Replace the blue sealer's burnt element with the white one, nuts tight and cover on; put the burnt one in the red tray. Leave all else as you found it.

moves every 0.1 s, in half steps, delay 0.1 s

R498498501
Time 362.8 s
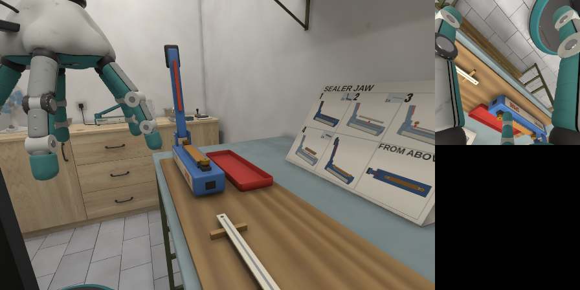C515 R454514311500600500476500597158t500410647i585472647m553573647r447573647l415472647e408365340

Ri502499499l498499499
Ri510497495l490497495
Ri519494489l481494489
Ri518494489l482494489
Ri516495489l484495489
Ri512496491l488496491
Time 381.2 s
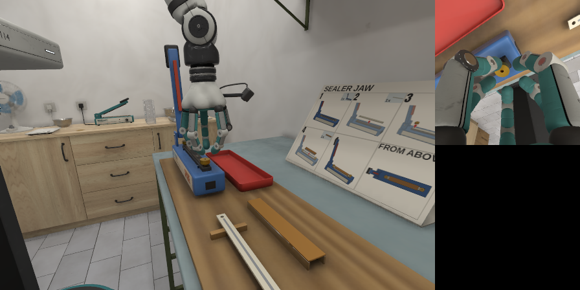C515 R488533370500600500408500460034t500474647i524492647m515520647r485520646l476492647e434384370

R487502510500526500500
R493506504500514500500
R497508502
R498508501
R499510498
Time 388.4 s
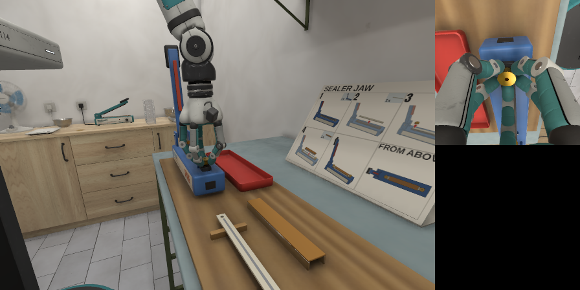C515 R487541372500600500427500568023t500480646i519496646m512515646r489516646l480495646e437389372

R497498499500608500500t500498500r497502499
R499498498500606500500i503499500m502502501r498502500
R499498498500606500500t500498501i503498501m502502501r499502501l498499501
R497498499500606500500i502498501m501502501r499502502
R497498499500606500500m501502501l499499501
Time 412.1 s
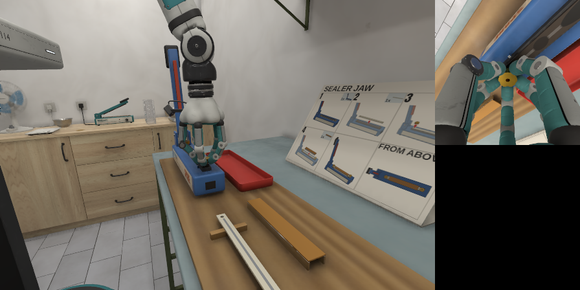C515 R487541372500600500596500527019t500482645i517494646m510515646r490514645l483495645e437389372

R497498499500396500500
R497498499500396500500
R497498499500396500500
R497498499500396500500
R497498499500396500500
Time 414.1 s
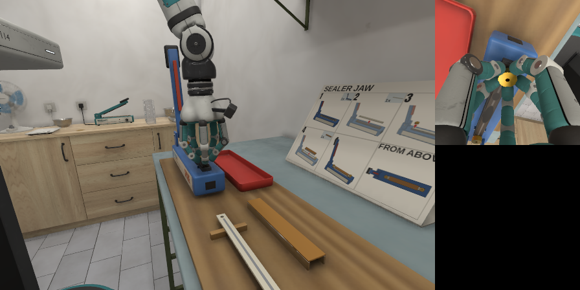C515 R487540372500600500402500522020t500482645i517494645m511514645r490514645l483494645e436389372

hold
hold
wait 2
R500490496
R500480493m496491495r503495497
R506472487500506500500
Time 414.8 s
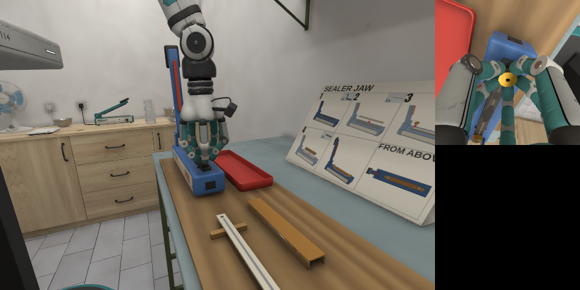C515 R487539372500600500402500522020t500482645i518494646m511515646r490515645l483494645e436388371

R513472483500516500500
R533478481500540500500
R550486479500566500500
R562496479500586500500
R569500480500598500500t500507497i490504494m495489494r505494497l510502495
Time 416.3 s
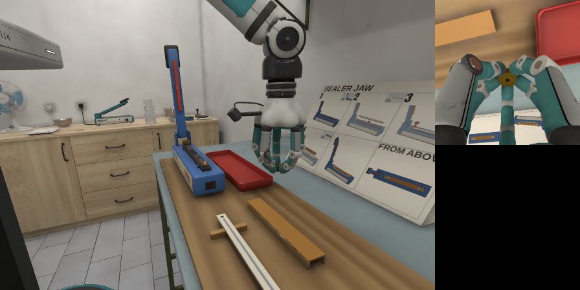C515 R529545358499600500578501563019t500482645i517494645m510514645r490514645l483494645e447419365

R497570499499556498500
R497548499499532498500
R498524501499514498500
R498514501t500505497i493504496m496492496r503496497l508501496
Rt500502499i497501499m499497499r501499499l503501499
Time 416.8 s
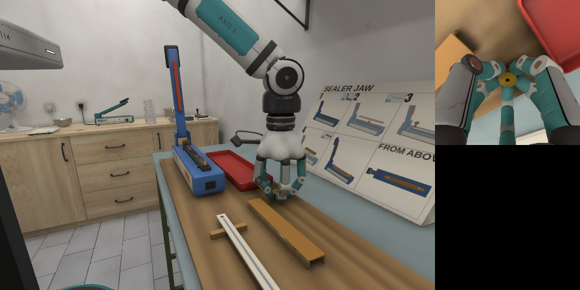C515 R529559358499600499595501530019t500482645i517494645m510514645r490514645l483494645e448435365

R497500499502500499500t500499500i501500500m500501500r500501500l499500500
hold
Rt500499500m500500499r499500500
Rt500499500i501500500m501500500r499501500l499499500
Rt500497500i503499500m502502500r498502500l497499500
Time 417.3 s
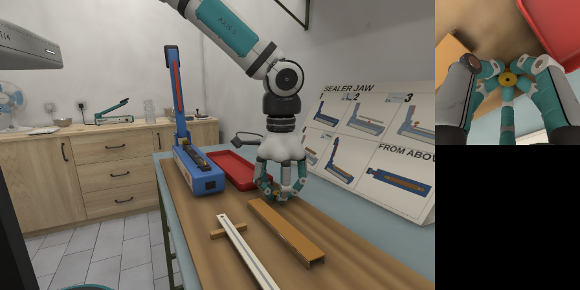C515 R529560358500600500596500530023t500480646i519493646m511516646r489515646l482494646e448435364

hold
Rt500499500
Rt500499500m501502500r498502500l497499500
Rt500498501i502500501m501502501r498503501
Rm501502501l498499501
R497496499t500498501l498500501
R497484499m501501500
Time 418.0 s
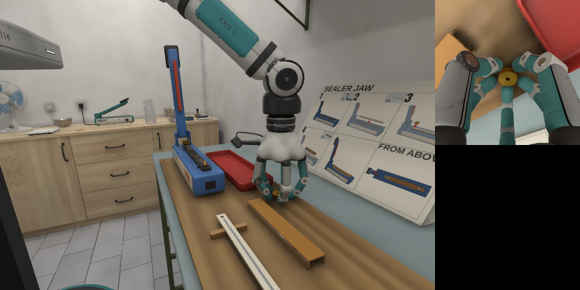C515 R529560358500600500595500530032t500476646i523493646m514519647r486519646l477492646e448435364

R498472501
R498470501
R497478499
hold
R497494499
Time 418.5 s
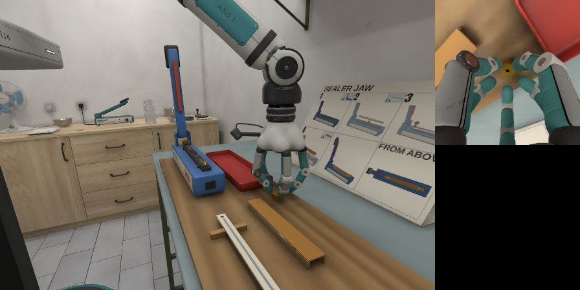C515 R529554358500600500595500530033t500475647i523493647m515520646r486520646l476493647e448430364

hold
hold
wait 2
R498452501500524500500
R495410503500546500500
R485400514500546500500
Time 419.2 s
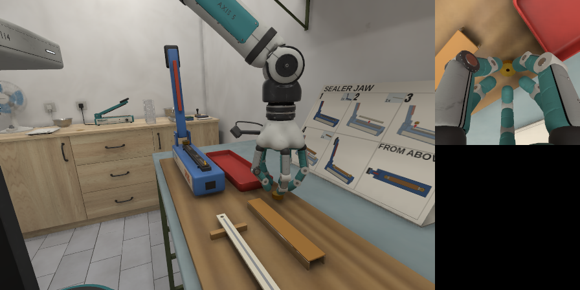C515 R529551359500600500597500523033t500475647i523493647m515520646r486520646l476493647e448427364

R465426530501536502500
R444454554504522502500
R425480573507510503500
R415494584507502503500
R413496585507500503500
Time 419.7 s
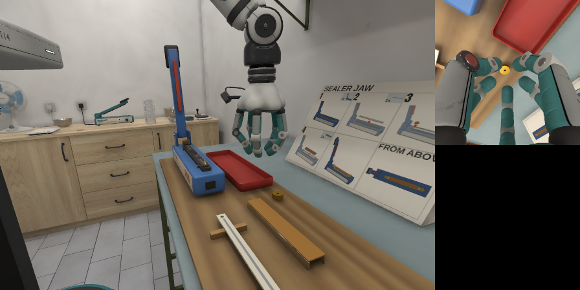C515 R520535367500600502600501496033t500475647i523493647m515520646r486520646l476493647e443403369

R411496586508500505500
R411496586508500505500
R411496586508500502500
R411498586508500502500
R410498584508500505500
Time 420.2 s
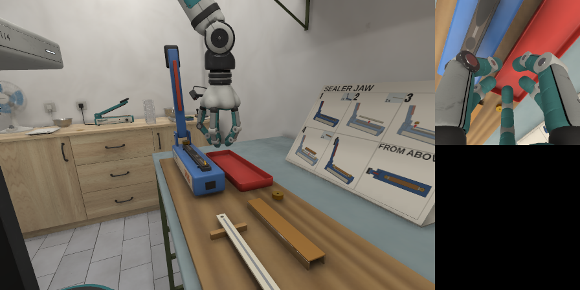C515 R495534393497600508600503495033t500475647i523493647m515520646r486520646l476493647e436389380

R412498583508500505500
R418498582507500503500
R427500576505500501500
R446502562505500501500
R466506548
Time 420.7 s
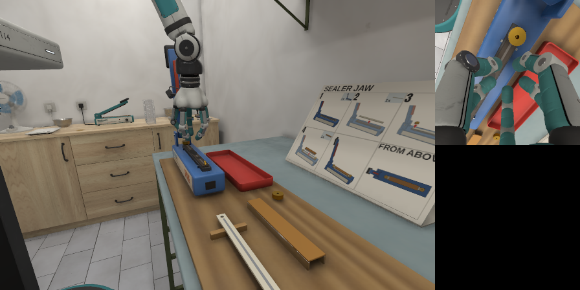C515 R473534416495599513600506495033t500475647i523493647m515520646r486520646l476493647e429382393

R484508528
R492508514
R496504505
hold
hold
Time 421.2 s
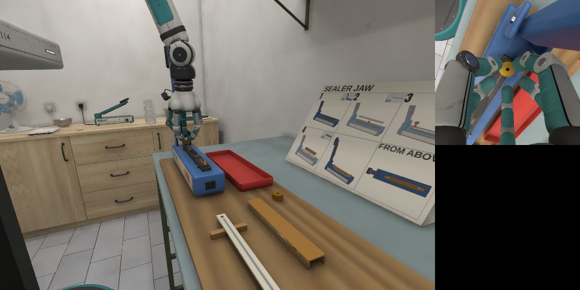C515 R468536424494599515600506495033t500475647i523493647m515520646r486520646l476493647e428383398

hold
R497508499t500498500i502499500m501501500r499502500l499499500
R497518502
R497520502497500499500
R498516501
R497512499
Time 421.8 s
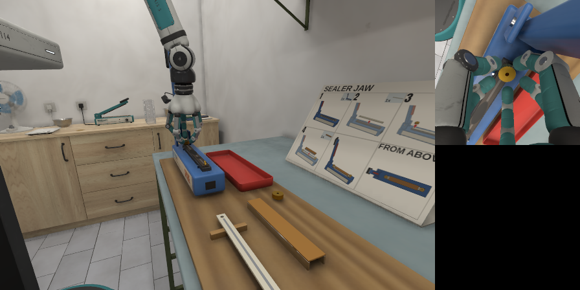C515 R467539424494599514600506495036t500473647i525492647m515521646r485521646l475492647e429386399

R499506498499500498500t500502500i498501500m499499500r501499500l502501500
R499504498t500505500i495502500m497496500r503496500l505502500
R497502499497500499500t500505500
Rt500505500i495502500m497496500r503496500l505502500
R499498498499492498500t500505500i495501500m497496500r499500500l505502500
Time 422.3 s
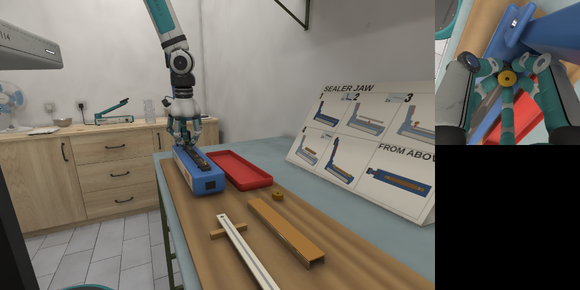C515 R467542425495599513600506495030t500477647i521493647m514519647r486520647l479493647e430387400

R498498497501456495500t500501499i499500499m499499499r500498499l502501499
R499498498506418490500t500503498i495502497m497496497r503493497l506503496
R501498497506400487500t500506496i489503494m494492494r507489494l511506493
R502498499505398485500t500509495i487504492m492488492r509488492l514509491
R502498499505396485500r508491493l512514492
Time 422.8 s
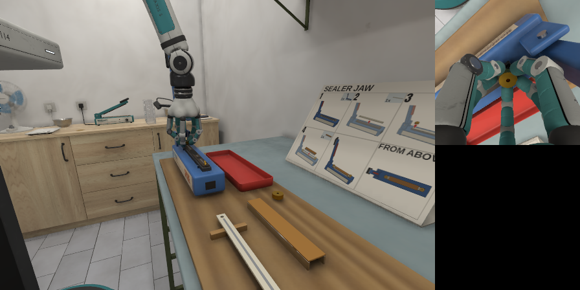C515 R467542425495599512590499544022t500482645i517497645m511516645r488515645l483486646e430387400

R502496499505396485500t500506497i487501493r509492494l507517494
R502496499505394485500i487500494m497488494r510492494l507510496
R502496499503394486500m494488493l507508495
R502496499503396486500i488501494l508507495
R504498500505396485500i492502496m494491494l510507494
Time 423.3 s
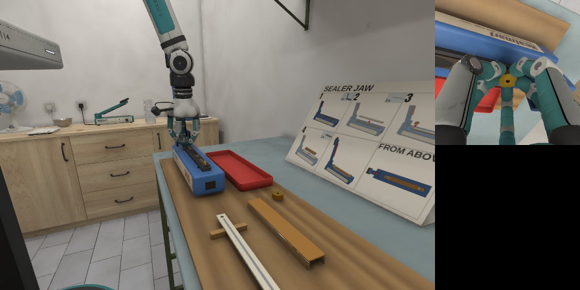C515 R466542424494599512515489598021t500483645i515496644m510514645r487516646l486489645e430387400

R512498500507394484500i494502496m498491495r512489492l511512494
R515500502508392481500
R511498503506392483500
R505498504506394483500i496502497m494496496r504487493l507514494
R501498506506410487500t500503499i497502498m496497498r502492496l505508497
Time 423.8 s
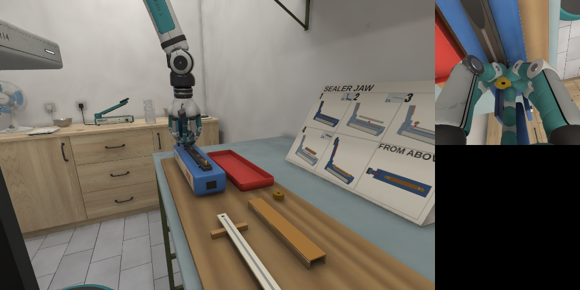C515 R467542424495599512428488568016t500485644i509496641m508509642r492519646l487485645e430387400

R499496505505450492500t500501500i499501500m499500500r500499500l501501500
R499494505506484499500t500500499i500501500m500501500r499501500l499500500
R498492504511498503500t500500499i501500500m500501500
R497492502511516507500t500500499r498501500l499501499
R497494502505556513500t500500499i499501498m499501499l499501499
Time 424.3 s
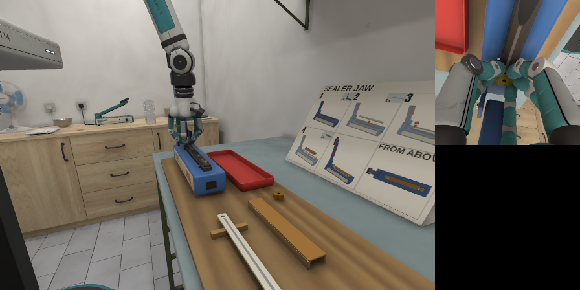C515 R468541424494599516406490531020t500482645i512495643m510511643r491519646l485483645e430387398

R498496501497590518500t500499499i500501498m501502499r498503500l497500499
R497498499493602520500m501503499r499502500l498500500
R497498499493604520500
R497498499493604520500m500501500
R499498498493604520500
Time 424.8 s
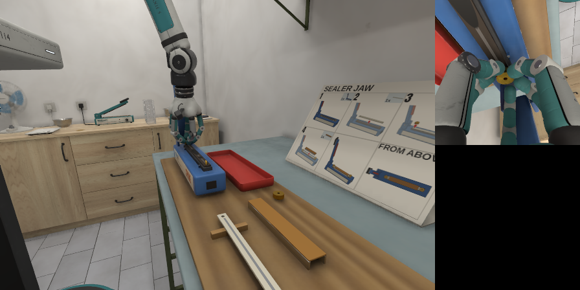C515 R467541425493598519454480586024t500480644i514494641m511513642r489522646l483483644e431387397

R499498498493602520500
R498498497493602520500
R498498497492602521500i502500501m500500501r499500500l499501500
R498498497492602521500t500497501i506498503m502503502r498499500l496505501
R499498498493602520500t500496502i508498504m503505503r497499500l495506501
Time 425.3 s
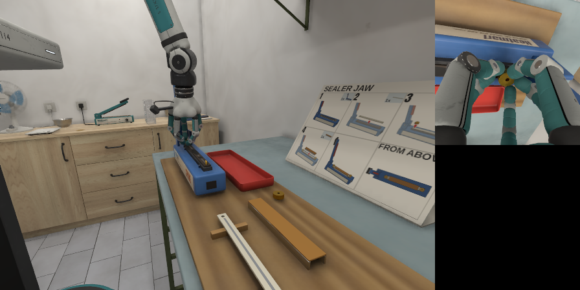C515 R467540425493598519538485591025t500480644i513495641m511513642r489522646l483483645e431387397

R499498498493602520500t500496502i507498504m503506503r497499501l495506502
R499498498493602520500
R498500497493602520500t500498501i503499502m501503502l498502501
R498500497491576512500
R497502499488534503500m501501501r500499500l500502500
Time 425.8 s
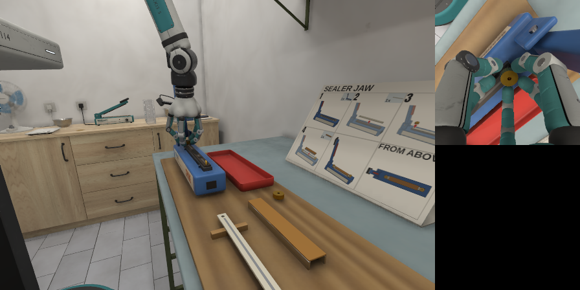C515 R467540425492598519598503521032t500476646i521493646m514519645r486521647l477490647e431387397

R498504501489508497500t500503500i497501500m499498500r502496500l503503500
R498504501493500497500t500505500i496502500m497496500r503496500l505503500
R499502498496500498500i495502500r502496500
Rt500505500i495502500m497496500r502497500l505502500
Rt500501499i498501498m498498498r501499499l503501498
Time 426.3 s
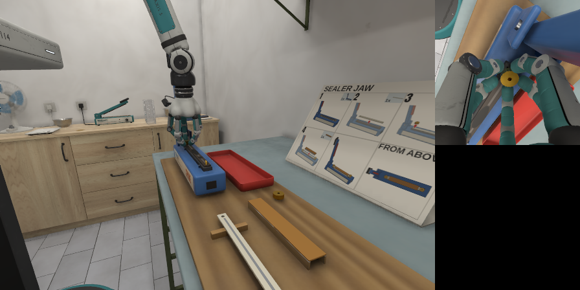C515 R468541425495599513600505496026t500479646i520494647m513518647r488516646l480494647e430387400

R496500498t500503498i493502496m496494496r504495497l507502496
Rt500506496i488504493m492490493r507491494l511503494
R496500498501472497500t500508496i486505492m491488492r508489493l512503493
R496498498502432492500
R496498498504404488500t500506497m493488493l510504494
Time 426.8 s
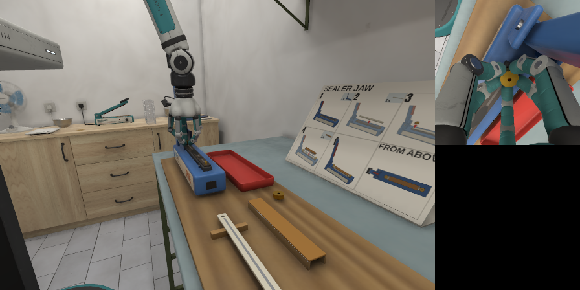C515 R468542425496599512600505498021t500483645i518494646m511517646r489514645l485495645e430387400

R496498498504396488500
R496498498504394488500i487503493m494487493r509490493l510505494
R495498499504394488500
R493498497504394488500l510505494
R493498497504394488500
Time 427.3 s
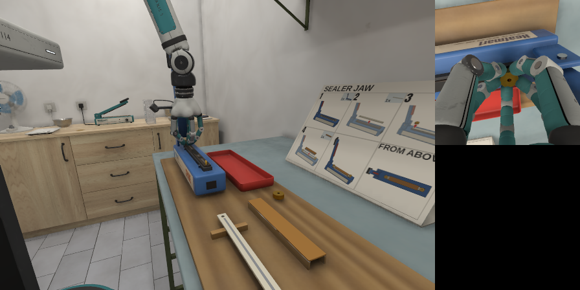C515 R468542425496599512558493581020t500484644i517495645m510517646r488514646l484495645e430387400

R493498497506394487500
R493498497506394487500i489503494r511489491l511505493
R493498497504394488500
R493498497504394488500
R493498497504394488500
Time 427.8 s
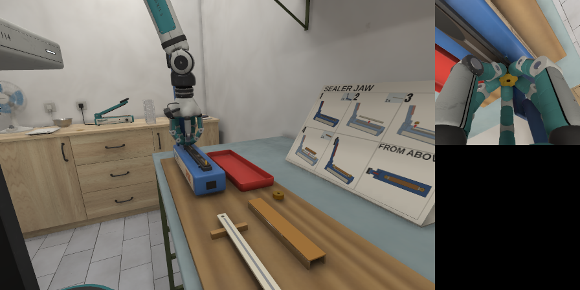C515 R468542425496599512466488593020t500484644i516494645m510517646r488515646l483495645e430387400

R493498497504396488500t500505498i491504496m496487493r511490492l513506493
R493498497504400488500t500504498i493503497m497490495r509491493l510505494
R492498495505432492500t500502499i497501499m499497498r503497498l504502498
R494496494506472499500t500500499i500501499m500501500r499500500l500500499
R494494494509494504500t500500499i501501499m500502500r499501500l500500499
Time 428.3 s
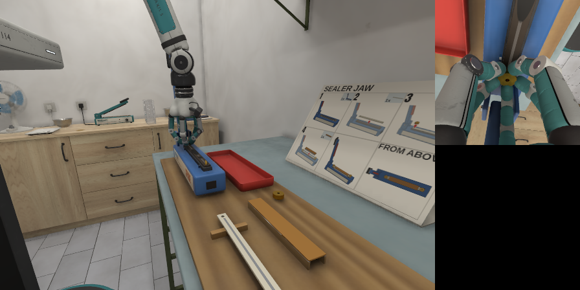C515 R468541425496599511408492538020t500483645i516493645m510515645r488514646l482495646e430387400

R496492493513504506500i501501500m501502500l500501499
R497492495509538511500t500500499i501500500r500501500l501501499
R498496497500576516500t500499500i503499501m502503501r499503500l500500499
R497498499495596519500t500499500i502499500
R499498498493602520500t500499499l500499499
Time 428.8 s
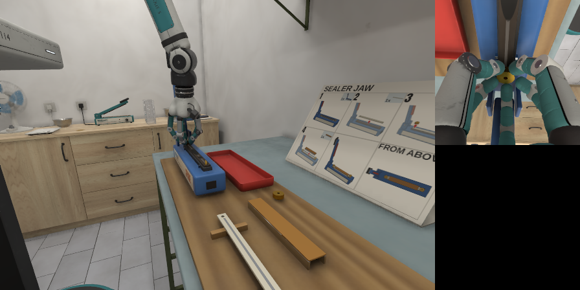C515 R467540424493598519419483557025t500480645i517493645m511518645r487516646l479494646e431387397

R499498498493602520500i501500500m501501500
R498498497493602520500
R498498497492602521500
R499498498492602521500t500500501
R499498498493602520500
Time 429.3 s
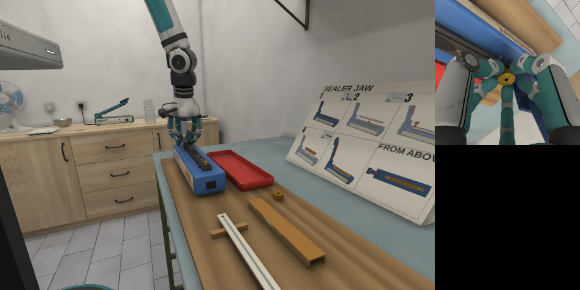C515 R467540424492598519503481598028t500479644i519493645m512519645r486519646l479493645e431387397

R499498498492602519500i501500500r499500500l499500500
R501498497492602521500t500498501i503500501m501501501r499501500l498500501
R499498498492602521500m502501501
R498498497493602520500t500497501i503499501l498499501
R498498497492602519500i502499501r500501500
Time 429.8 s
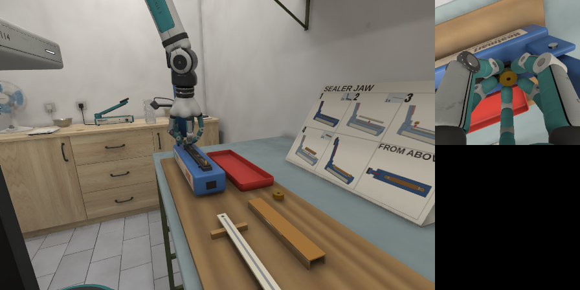C515 R467540425492598519584496555031t500478645i521493645m513520646r485519646l478493646e431387397

R499498498491590517500t500498501i503500501m501500500
R497502499490552506500i502500501
R497504499490516499500t500501501i499501501m499498501r501499501l501500501
R498502501491502496500t500504500i496501500m498496500r503497500l504501500
R500502500493500497500t500505500m497496500
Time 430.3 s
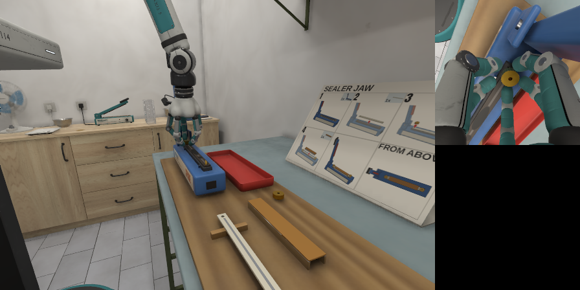C515 R467541424494599515600507496033t500476647i523492646m514520647r485519646l477492646e430387399

Rt500505500i495502500m497495499r503497500l505502500
Rt500504500i496501500m499498499r503497500l504502500
Rt500501500i499500500m499498499r500501500l501500500
Rt500503498i495502497m496495497r502497498l504501497
R496500498502486499500t500506496i489504494m492490494r506492495l509503495
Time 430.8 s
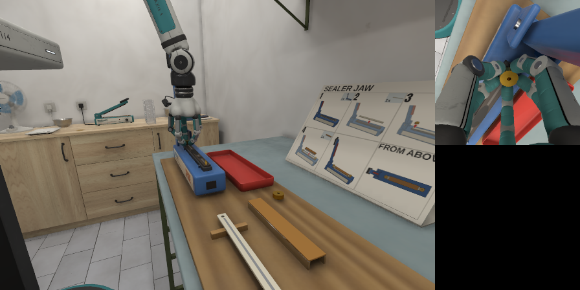C515 R468541425495599512600505496023t500482647i519493647m512517647r489515646l482494647e430387400

R496498498503446493500t500509495i486505492m490487492r508489493l512504493
R498498497503410489500m491487492
R498498497504396488500t500507496r509491493l509504494
R496496498504396488500m492486492
R496498498506396487500i488503493r510491493
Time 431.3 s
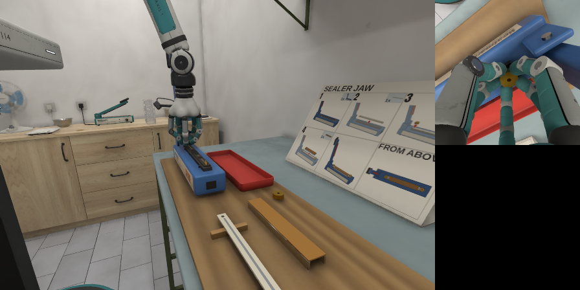C515 R468542425495599512587499549020t500484645i517495646m510516646r488514645l485494644e430387400

R496498498506396487500t500506497m493485491
R496496498504396488500
R496496498503396486500
R495496499506396487500t500505497i490503494r512491492
R495496499506396487500
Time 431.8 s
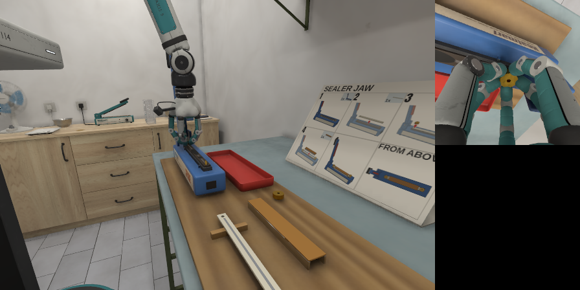C515 R468542425495599511509489599020t500484645i516494645m510516646r488515646l484495644e430387400

R495498496504396488500
R493498497504396488500i491503496l510505494
R493496497506396487500
R493498497506396487500i492503496m494487492r511490492
R495498496504424491500t500503499i496502498m498494497r505495497l505503497
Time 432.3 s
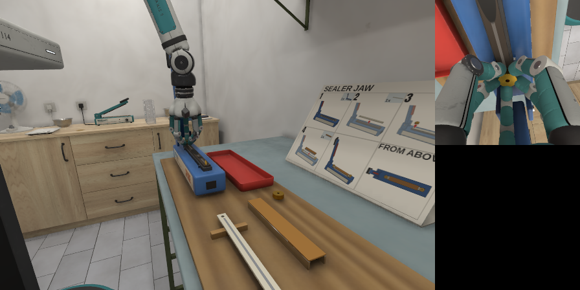C515 R468542425496599512423489563020t500483645i516494645m509515646r488515646l483494645e430387400

R495496496502464496500t500501500i500501500m500501501r498499501l500501500
R495494496507490500500t500500499i501500500m501501501r498500501
R496492493513500506500t500500499m501501500r499500500l500501499
R497494495511528510500t500500499i501500500m501501500r499501499l500501499
R498496497502568515500t500500499i502500499m502502499l500501498
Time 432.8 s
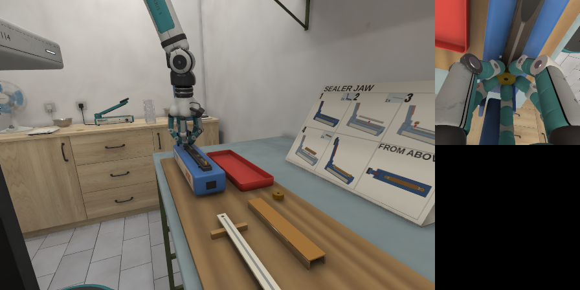C515 R467541425494599516406489531023t500480645i517493645m510516646r487515647l480492646e430387398

R499496498497596518500t500499499i502499500m502503500r498502499l499500498
R499498498493604520500t500499499r498502500
R498498497493602520500
R499498498493602520500i501500500
R501498497492602521500l501500500
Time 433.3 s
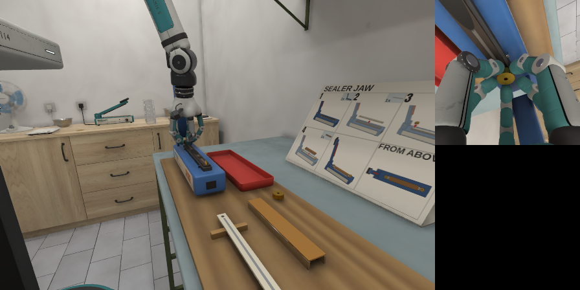C515 R467541425493598519460479589028t500479644i519493644m512519646r485517646l479493644e431387397

R499498498492602521500t500499501i502500500m501501500r500501500l500500501
R499498498492602519500t500498501i502500501m502501500
R499498498492602519500t500497502i503500502m502501501r500502501l498500502
R498498497493602520500i503499502
R498498497493602520500t500498501m501501501l498500501
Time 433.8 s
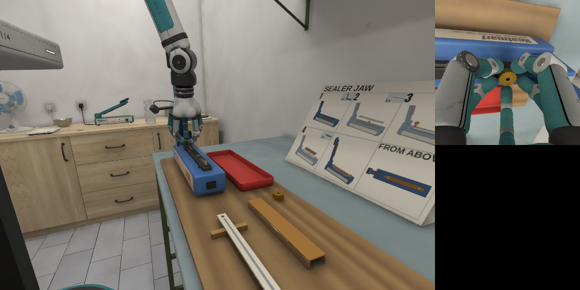C515 R467540425493598519552488584031t500477645i521493645m513519646r485518646l478493645e431387397

R499498498493602520500
R499498498493604520500i501500500
R499498498492598519500t500499500r501501500
R499500498490562511500i502500500
R497502499488524500500t500501500i499501500m499498500r502499500l501500500
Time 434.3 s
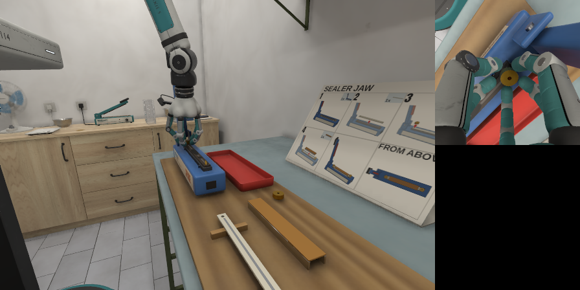C515 R467541424493598519600506507033t500475646i523492646m514520647r485520647l476493646e431387397

R497502499491504496500t500504500i496502500m497495500r503496500l504501500
R498502501493500497500
Rt500504500i496501500m497495499r502496500l504501500
Rt500504500i496501500m500500499r502497500l504501500
Rt500501500i499500500m499498499r500499500l501500500
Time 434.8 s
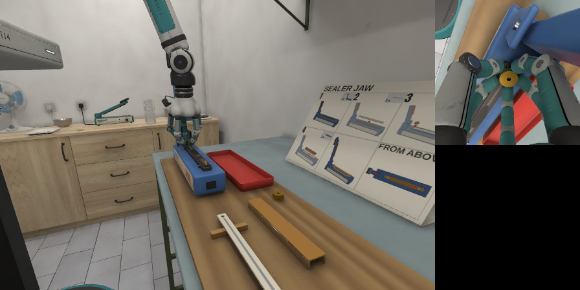C515 R468541425495599513600505496025t500479646i520494646m512517647r488516646l480493646e430387400

Rt500502499i495502498m496494497r503496498l504501498
R498498497500492500500t500505497i490503494m492490494r506492495l509503495
R498498497501454495500t500509495i486505491m490486491r509488492l513504492
R496498498503414489500l511504494
R495498496504394488500t500507496i487504493r509490493
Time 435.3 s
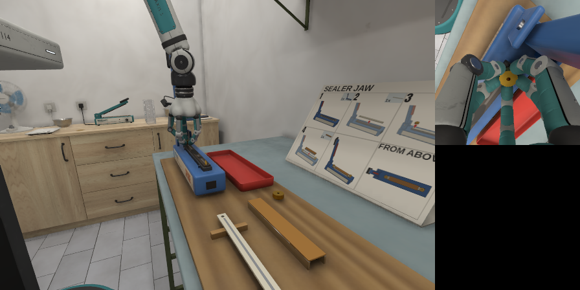C515 R468541425495599512599504509020t500482645i518495646m511515646r489514646l484494645e430387400

R496498498506390487500i487503493
R496498498506392487500t500506497i487501494
R495496496504394488500i487502493r510490492
R496498498504394488500t500505497
R495498496506394487500
